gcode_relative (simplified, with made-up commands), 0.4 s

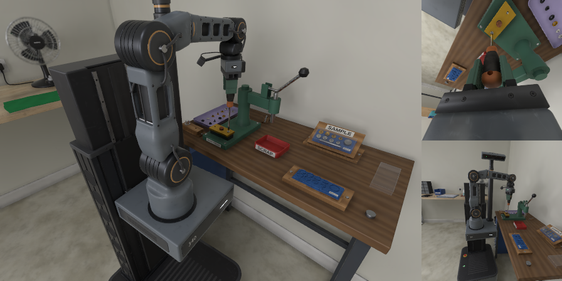R 66 332 1077, -1 1 -100, -69 73 1, 31. Base. Camera 467 -342 1345, -50 69 -53, 81 58 -1

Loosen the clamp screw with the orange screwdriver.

G91 G1 X0.0 Y0.3 Z0.4 A-0.3 B0.1 C-48.1 S1.0
